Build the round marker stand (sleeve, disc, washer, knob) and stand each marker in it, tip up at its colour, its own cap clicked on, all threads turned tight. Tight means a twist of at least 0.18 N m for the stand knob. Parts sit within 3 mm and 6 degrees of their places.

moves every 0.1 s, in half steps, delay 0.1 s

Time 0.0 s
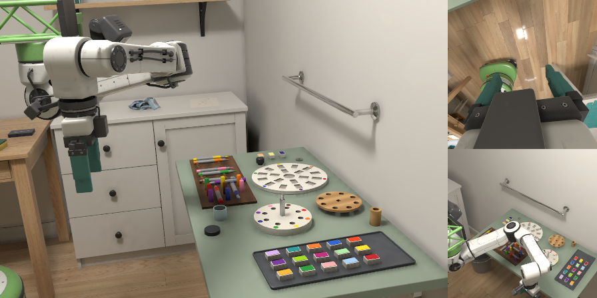C519 R431577456500600500510500400094e466532529

hold
R500496500
R500488500e500488500
R500476500e500476500
R498466500e500466500
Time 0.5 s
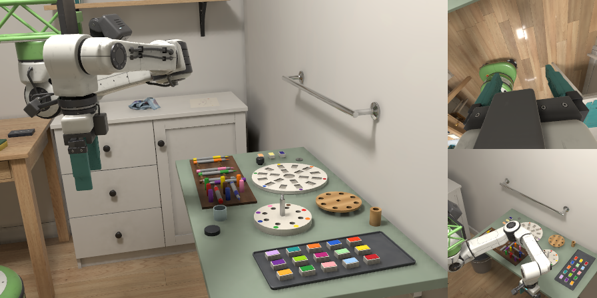C519 R431574456500600500510500400094e466530529

R500458500e500460500
R500448500e498454500
R500454500e500458500
R498458500e500460500
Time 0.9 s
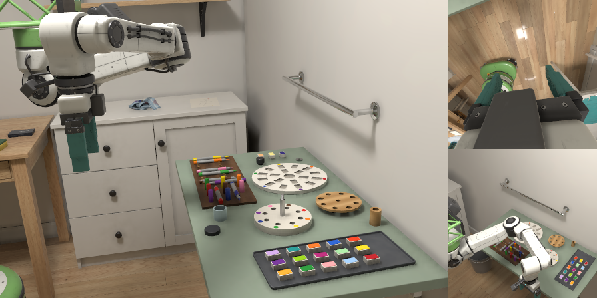C519 R431565456500600500510500400094e465521529

R500458500e500460500
R500460500e500462500
R500462500e500462500
R498462500e500462500
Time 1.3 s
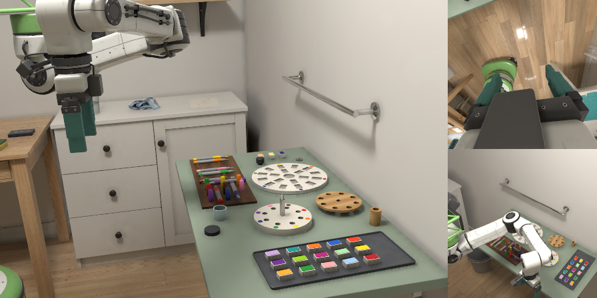C519 R431556456500600500510500400094e465512529

R500462500e500462500
R500464500e500462500
R500462500e500462500
R500462502e500462500
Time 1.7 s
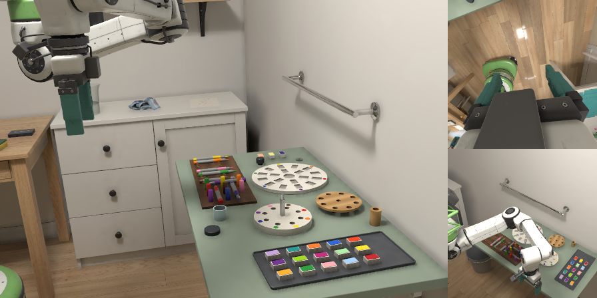C519 R431548456500600500509500400094e465504529

R500462500e500462500
R500462500e500462500
R498462500e500462500
R498462500e500462500
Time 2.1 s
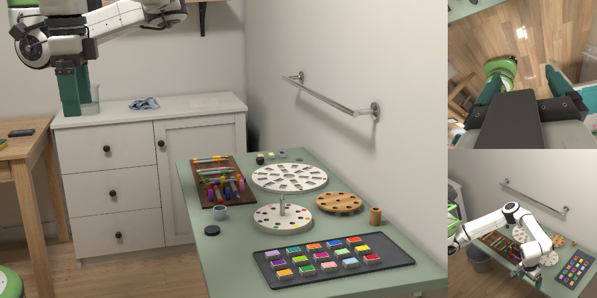C519 R431539456500600500510500400094e465495529

R500462500e500462500
R500462500e500462500
R500466500e502464500
R500474500e502468500
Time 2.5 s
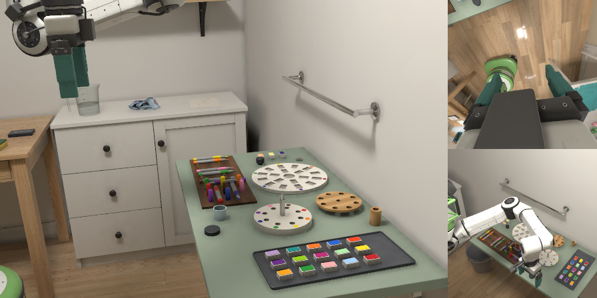C519 R431531456500600500510500400094e466487529

R500484500e502480500
hold
hold
hold
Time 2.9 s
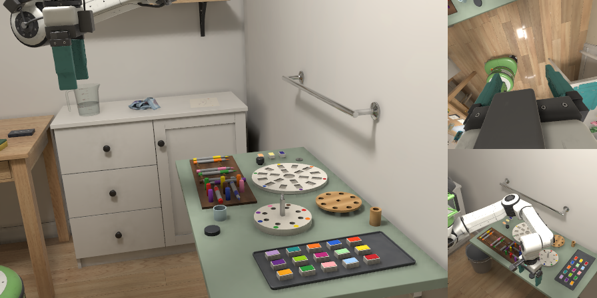C519 R431530456500600500510500400094e466485529

hold
hold
B501499500
B505497502
B512493504
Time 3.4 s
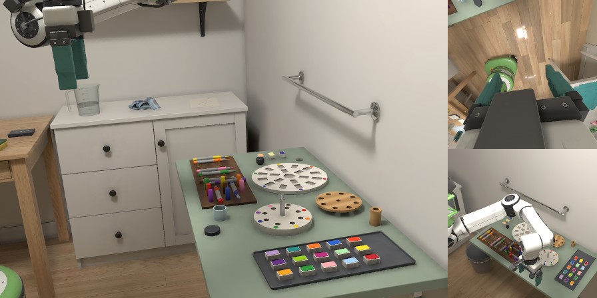C519 R431530456500600500510500400094e467485529

B518489505
B524485506
B528482508
B532480510
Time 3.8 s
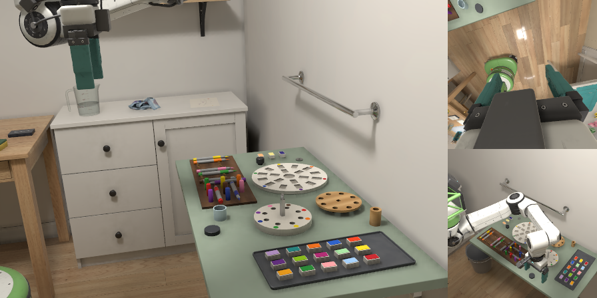C519 R443530453500600500511500401094e478485527

B534479510
B535479510
B536478511
B535479511
